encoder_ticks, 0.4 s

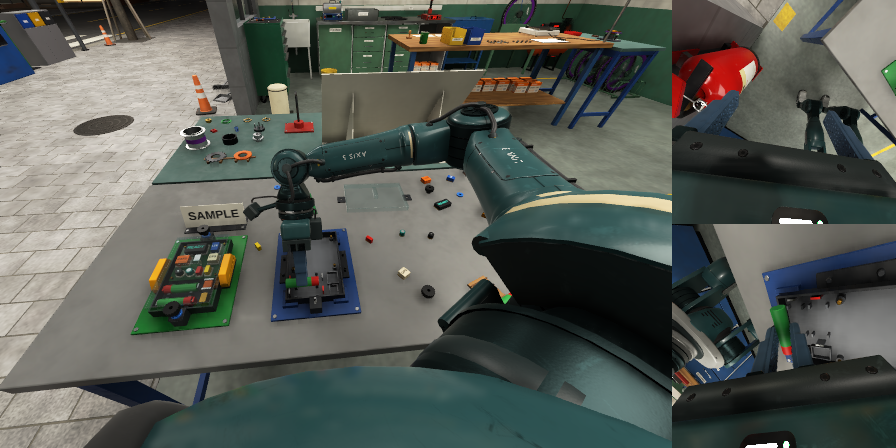R joints 86 49 -98 105 -66 82 -8, 360 -163 66, -42 25 -87, 75 -44 -49, 17. L joints -24 119 26 97 116 -85 19, 421 416 237, 0 0 -100, 0 -100 0, 110. Torso joints 397. Base. Head -37 44. Camera 95 -49 479, 58 -43 -69, -60 -80 0
3022,2606,932,3241,1295,2984,1963,17,1774,3406,2338,3154,3371,1077,2260,110,397,0,0,2048,1631,2549

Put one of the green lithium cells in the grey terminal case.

3022,2585,921,3218,1295,3008,1976,0,1774,3406,2338,3153,3371,1077,2260,110,397,0,0,2048,1631,2548
